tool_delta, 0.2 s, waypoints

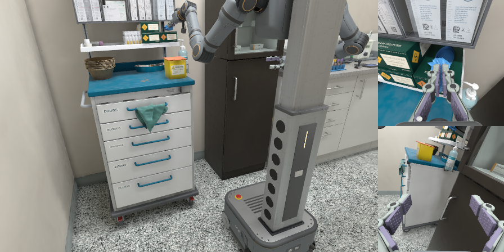R 507 262 1548, -99 7 9, 7 -26 96, 106. L -117 20 1604, -53 37 76, 82 0 57, 3. Camera 1297, -1 41 91, 100 3 0

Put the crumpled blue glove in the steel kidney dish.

R500500500500500500500 L488490454500499500498
